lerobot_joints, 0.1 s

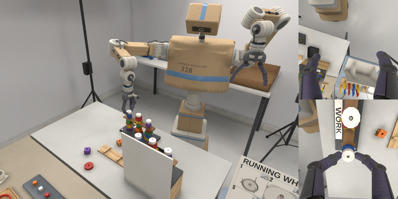R joints 107 51 -110 105 -80 8 162, 376 -360 951, -1 0 -100, 94 -33 -1, 26, tips 0 -22 145, 0 21 146. L joints 154 16 -131 85 -85 59 50, 377 250 1237, 3 0 -100, -1 100 0, 126, tips 0 75 146, 0 -74 147. Torso joints 529. Base. Camera 1353 46 1630, -84 -24 -49, -28 96 1
{"right_j1.pos": 106.7, "right_j2.pos": 51.0, "right_j3.pos": -110.2, "right_j4.pos": 105.1, "right_j5.pos": -80.0, "right_j6.pos": 7.7, "right_j7.pos": 162.4, "right_grip.pos": 21, "right_thumb_x.pos": 0.0, "right_thumb_y.pos": -21.6, "right_thumb_z.pos": 145.3, "right_index_x.pos": 0.0, "right_index_y.pos": 21.0, "right_index_z.pos": 145.9, "left_j1.pos": 154.5, "left_j2.pos": 16.2, "left_j3.pos": -130.7, "left_j4.pos": 85.1, "left_j5.pos": -84.5, "left_j6.pos": 58.7, "left_j7.pos": 49.6, "left_grip.pos": 100, "left_thumb_x.pos": 0.0, "left_thumb_y.pos": 74.6, "left_thumb_z.pos": 146.0, "left_index_x.pos": 0.0, "left_index_y.pos": -74.1, "left_index_z.pos": 146.5, "t1.pos": 528.9, "forward.pos": 0.0, "left.pos": 0.0, "turn_left.pos": 0.0}

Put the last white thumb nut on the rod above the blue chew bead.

{"right_j1.pos": 111.9, "right_j2.pos": 50.0, "right_j3.pos": -118.2, "right_j4.pos": 106.3, "right_j5.pos": -74.7, "right_j6.pos": 9.4, "right_j7.pos": 136.1, "right_grip.pos": 23, "right_thumb_x.pos": 0.0, "right_thumb_y.pos": -22.8, "right_thumb_z.pos": 145.1, "right_index_x.pos": 0.0, "right_index_y.pos": 22.3, "right_index_z.pos": 145.7, "left_j1.pos": 154.5, "left_j2.pos": 16.2, "left_j3.pos": -130.6, "left_j4.pos": 85.2, "left_j5.pos": -84.5, "left_j6.pos": 58.7, "left_j7.pos": 49.7, "left_grip.pos": 100, "left_thumb_x.pos": 0.0, "left_thumb_y.pos": 74.5, "left_thumb_z.pos": 146.0, "left_index_x.pos": 0.0, "left_index_y.pos": -74.1, "left_index_z.pos": 146.5, "t1.pos": 529.3, "forward.pos": 0.0, "left.pos": 0.3, "turn_left.pos": 0.0}
